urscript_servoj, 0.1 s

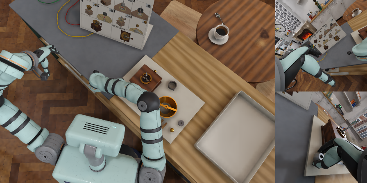R joints 143 21 -108 87 -111 113 -73, 519 25 24, 0 0 -100, 50 -87 0, 28, tips 13 17 105, 17 57 105, 3 58 106. L joints 153 83 -69 95 160 -143 105, 445 247 371, 0 0 -100, -100 0 0, 81, tips 13 10 103, 18 -89 104, 3 -90 105. Torso joints 105. Base. Camera 184 -149 1073, 30 6 -95, 22 -98 0
servoj([2.4974, 0.3611, -1.8881, 1.5097, -1.9398, 1.9729, -1.2815]) # right
rq_move(166) # right
set_thumb([0.013, 0.017, 0.105]) # right
set_index([0.017, 0.057, 0.105]) # right
set_middle([0.003, 0.058, 0.106]) # right
servoj([2.6638, 1.4415, -1.2027, 1.6548, 2.7906, -2.4996, 1.8358]) # left
rq_move(0) # left
set_thumb([0.013, 0.010, 0.103]) # left
set_index([0.018, -0.089, 0.104]) # left
set_middle([0.003, -0.090, 0.105]) # left
set_torso([0.105])
set_base([0.000, 0.000, 0.0000])

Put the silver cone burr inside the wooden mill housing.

servoj([2.4964, 0.3603, -1.8881, 1.5099, -1.9400, 1.9722, -1.2803]) # right
rq_move(222) # right
set_thumb([0.014, 0.034, 0.101]) # right
set_index([0.017, 0.048, 0.103]) # right
set_middle([0.003, 0.052, 0.103]) # right
set_base([0.000, 0.000, 0.0001])
